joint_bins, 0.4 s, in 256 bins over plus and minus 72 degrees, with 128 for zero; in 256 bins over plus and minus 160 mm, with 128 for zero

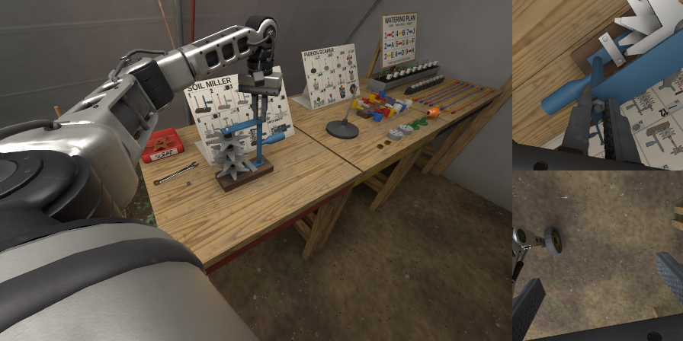R joints 105 15 72 110 71 97 52, 160 -553 1090, 0 0 -100, 0 -100 0, 110. L joints 86 56 -72 69 -97 103 -142, 512 418 1021, 0 0 -100, -44 90 0, 13. Torso joints 422. Base. Head 42 43. Camera 101 56 1301, 54 50 -68, 68 -74 0

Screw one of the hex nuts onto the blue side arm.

128 128 128 128 128 128 128 255 128 128 128 129 128 127 128 61 128 128 128 128 128 128
